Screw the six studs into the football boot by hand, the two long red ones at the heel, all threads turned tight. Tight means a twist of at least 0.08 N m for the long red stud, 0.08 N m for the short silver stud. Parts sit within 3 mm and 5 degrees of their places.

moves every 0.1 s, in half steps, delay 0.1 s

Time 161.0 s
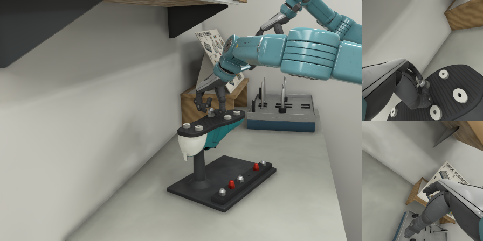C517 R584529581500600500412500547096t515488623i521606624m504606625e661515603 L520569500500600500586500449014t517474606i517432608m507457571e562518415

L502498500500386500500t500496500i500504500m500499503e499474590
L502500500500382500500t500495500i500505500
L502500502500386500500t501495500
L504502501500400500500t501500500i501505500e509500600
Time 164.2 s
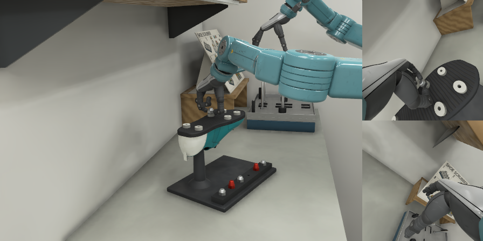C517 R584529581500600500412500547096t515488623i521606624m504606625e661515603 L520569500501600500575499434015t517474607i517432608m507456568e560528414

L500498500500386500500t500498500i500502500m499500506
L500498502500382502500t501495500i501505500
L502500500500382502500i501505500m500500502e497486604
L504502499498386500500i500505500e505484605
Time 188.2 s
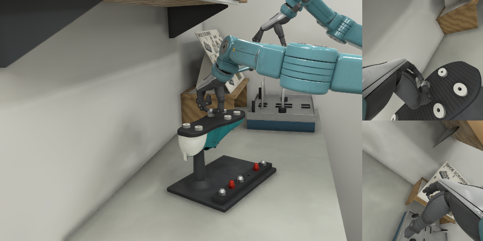C517 R584529581500600500412500547096t515488623i521606624m504606625e661515603 L520569500500600500572500431009t519470607i518438608m506455563e561524414

Lt498503500m500502507
Lm500502508
Lm500500506
Lm500499504
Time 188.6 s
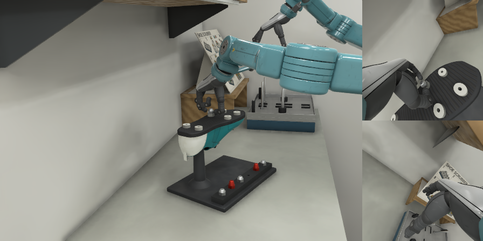C517 R584529581500600500412500547096t515488623i521606624m504606625e661515603 L520569500500600500572500431015t517475607i518432608m506457570e561524414

hold
hold
L500500498500470500500t500499500i500501500m500500501
L502500498500440500500e499478525
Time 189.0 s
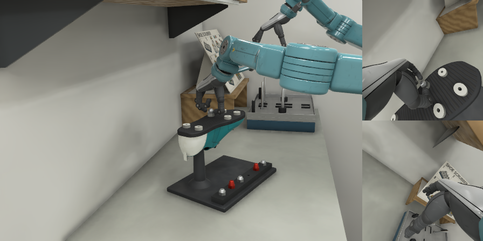C517 R584529581500600500412500547096t515488623i521606624m504606625e661515603 L520569500500600500572500431016t517475607i518432608m506456573e561524414

L504498499500426500500
L502498500500426500500
L502500500500426500500
L502502500500426500500e497482562
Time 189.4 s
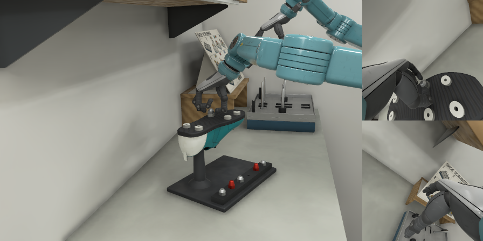C517 R584529581500600500412500547096t515488623i521606624m504606625e661515603 L520569499500600500596500471014t517474607i518433608m506456574e560520420

L502500502500424500500
L502498502500430500500
L502500500498456500500
L500502500498482500500
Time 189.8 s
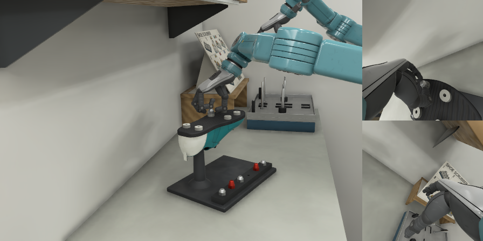C517 R584529581500600500412500547096t515488623i521606624m504606625e661515603 L520569500500600500597500523014t517474607i518433608m506456574e560518433

hold
L500500500t500498500i500503500
Lt500495500i500505500
Li500505500
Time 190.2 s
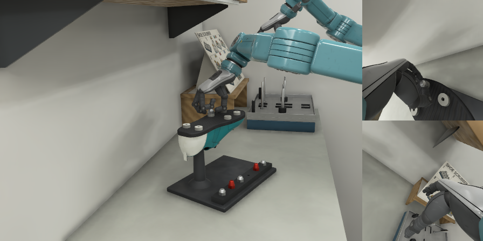C517 R584529581500600500412500547096t515488623i521606624m504606625e661515603 L520569499500600500595500531014t517474607i518433608m506456574e560518436

Li500505500
Lt500498500i500504500
Lt500502499i500501499
Lt500498498i501505497m500500499
Lt501492495i502509494m500500497
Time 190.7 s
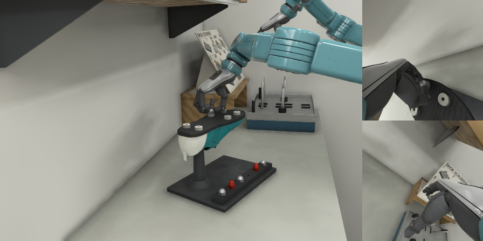C517 R584529581500600500412500547096t515488623i521606624m504606625e661515603 L520569499500600500595500531007t517470606i518439608m507456574e560518435

L500500500500504500500t502488494i503513493
L500500500500526500500t501489495m500500497
L498500500502550500500t501487494i502514493m500500497
L498500502502564500500m500500497e500502445
L498502502500566500500m500500497
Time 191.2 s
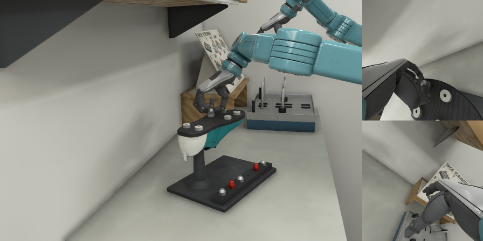C517 R584529581500600500412500547096t515488623i521606624m504606625e661515603 L520569499500600500599500514005t518468606i520440608m507456570e560519430

L498502502500562500500t501488494m500500497
L498502502500558500500t500490494i502512493m500500497
L498502502500554500500t499491495i502511494m500500497
L498502502500550500500m500500497
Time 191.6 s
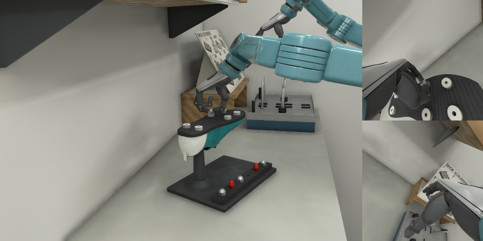C517 R584529581500600500412500547096t515488623i521606624m504606625e661515603 L520568499500600500595500469005t519468607i518440608m507456566e560520420

L498502502500546500500t499492496i502510495
L498502502500542500500m500499498
L498502502500534500500t498493496e502506487
L500502502500526500500t496493496i502510495
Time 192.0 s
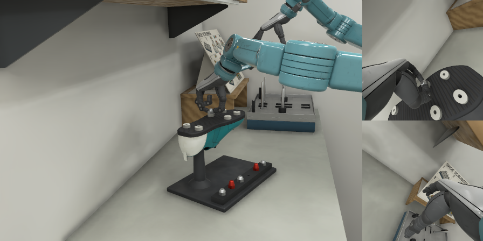C517 R584529581500600500412500547096t515488623i521606624m504606625e661515603 L520568499500600500580500440006t521468607i518440609m507456563e561523415

L500502502500516500500i502509495
Lt495494496
hold
hold
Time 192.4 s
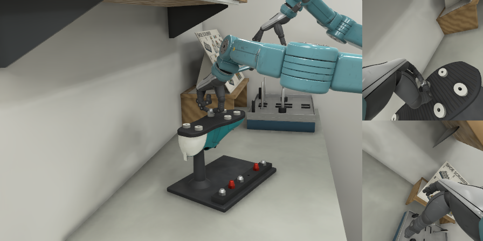C517 R584529581500600500412500547096t515488623i521606624m504606625e661515603 L520568500500600500572500431006t521469607i518439609m507455563e561524414

Lt498497498i501505497
Lt501500500i500501500
Lt500501500i500499500
Lt500502500i500498500
Lt500503501i500497500
Lt500504500i500497500
Lt498505500i499493499m500501504
Lt496503499i499495499m500501506
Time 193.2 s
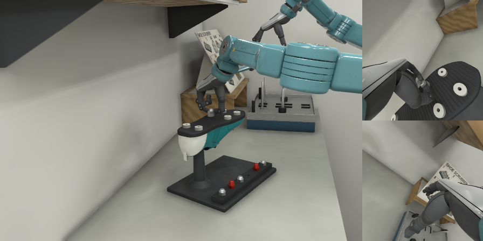C517 R584529581500600500412500547096t515488623i521606624m504606625e661515603 L520569500500600500572500431011t522472607i518436609m507455563e561524414

Lm500500507
Lm500500506
Lt499499500m500500505
Li500501500m500501504
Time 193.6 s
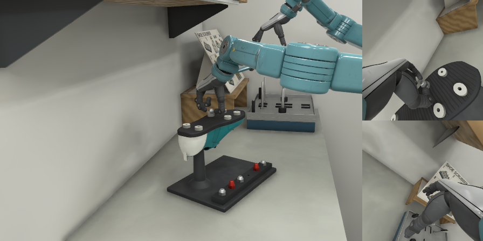C517 R584529581500600500412500547096t515488623i521606624m504606625e661515603 L520569500500600500572500431016t518475606i517431608m507456570e561524414

hold
hold
L500492500
L500482500t499503500i500497500
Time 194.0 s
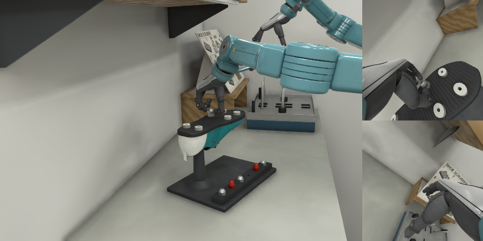C517 R584529581500600500412500547096t515488623i521606624m504606625e661515603 L520569500500600500572500431014t518474606i517432608m507457574e561524414

L504466499t499504500i500496500
L509458496t499503500
L532466486500496500500
L558480473500492498500e516482464
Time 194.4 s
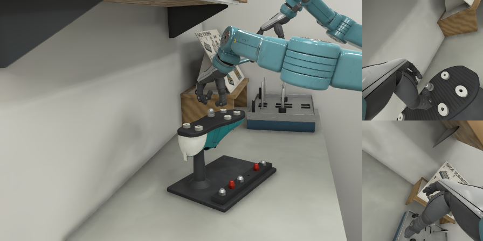C517 R584529581500600500412500547096t515488623i521606624m504606625e661515603 L521562499500600500572501431019t517477606i517429608m507457574e561522413

L580492463500488498500e519484452
L590498459500484500500
L594502458500482500500
L594504460498478498500
